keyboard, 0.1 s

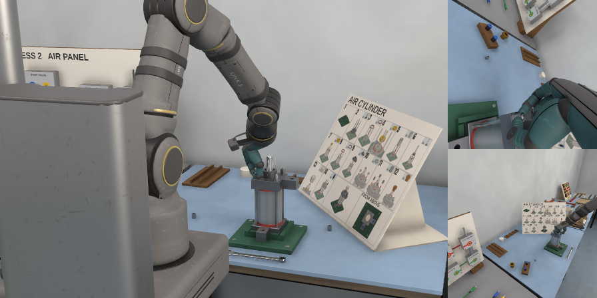R 63 467 1396, 17 98 5, -29 0 96, 0, tips 16 29 90, 15 47 92, 6 37 56. Base. Camera 1414, -1 27 96, 100 2 0

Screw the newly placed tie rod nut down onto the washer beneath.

> r1 e5 x1 middle 0 0 -1
